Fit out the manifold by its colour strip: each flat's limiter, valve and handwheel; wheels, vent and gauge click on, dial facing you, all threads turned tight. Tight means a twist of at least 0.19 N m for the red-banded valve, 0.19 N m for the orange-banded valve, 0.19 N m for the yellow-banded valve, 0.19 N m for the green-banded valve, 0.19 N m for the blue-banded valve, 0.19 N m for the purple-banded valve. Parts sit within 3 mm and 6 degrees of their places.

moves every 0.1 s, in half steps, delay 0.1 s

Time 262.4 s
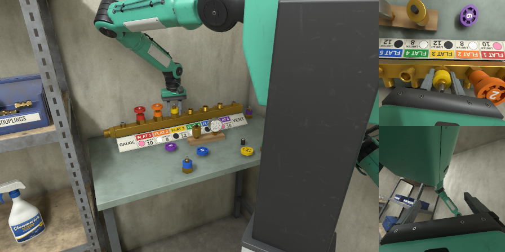C526 R577565418425440527558460571110e600583313 L478627538500600499403500476038e436513479

L501498499500612500500
L501498499500610500500
L501498499500610500500
L501498499500610500500
L501498499500610500500
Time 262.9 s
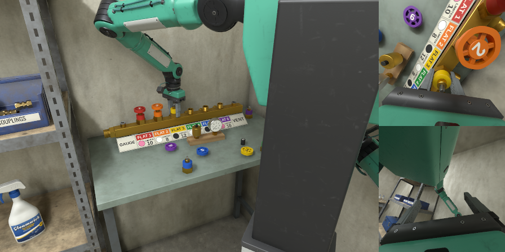C526 R577565418425440527558460571110e600583313 L478628538500600499429500570038e436513479

L501498499500610500500
L501498499500610500500
L501498499500608500500
L501498499500610500500
L501498499500610500500
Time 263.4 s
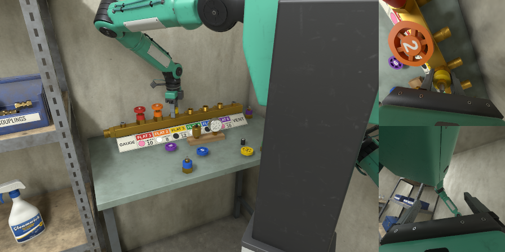C526 R577565418425440527558460571110e600583313 L478628538500600500533500594038e436513479

L501498499500610500500
L503498497499610501500
L503498497500596500500
L503498497500580500500
L501498499500558500500
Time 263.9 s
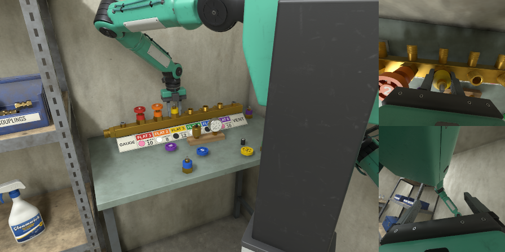C526 R577565418425440527558460571110e600583313 L478628538501600500595500532038e436513479

L501498499501540501500
L501498499501524501500
hold
hold
L501498499501502501532
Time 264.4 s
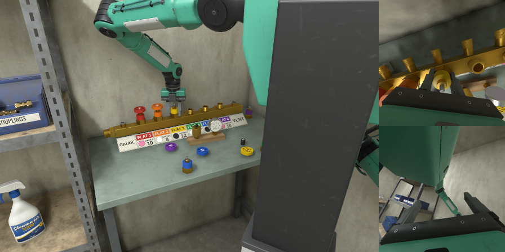C526 R577565418425440527558460571110e600583313 L478628538501600499600499492038e436513479

hold
hold
hold
L501498496500500500500
hold
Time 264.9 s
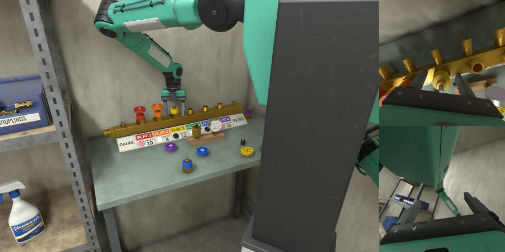C526 R577565418425440527558460571110e600583313 L478628538500600500600500492070e436513479

L500496497
hold
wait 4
Le499510496
hold
Le497516492
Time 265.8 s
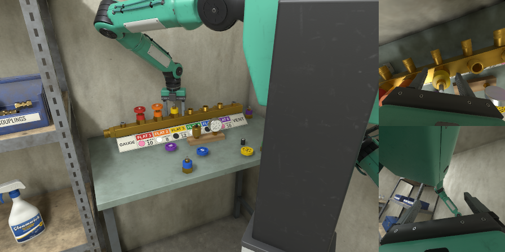C526 R577565418425440527558460571110e600583313 L478628538500600499600500492070e436514479

Le496522487
L501500496e494526483
Le494524483
Le496526484
Le496534479
